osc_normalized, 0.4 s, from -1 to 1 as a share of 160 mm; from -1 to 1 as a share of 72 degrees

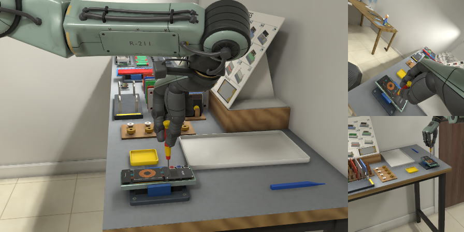R 574 -229 142, -4 9 -100, 13 99 8, 1, tips 22 45 148, 32 67 151, 8 63 149, -14 50 69. Base. Camera 245 -787 425, 49 80 -35, 85 -52 0

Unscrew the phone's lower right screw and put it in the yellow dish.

[-0.020, 0.008, 0.031, -0.005, 0.005, -0.400, 1.00, 0.000, 0.000, 0.000, 0.000, 0.000, 0.000, -0.001, -0.006, 0.000, 0.000, 0.006, 0.005, 0.000, 0.000, 0.000]
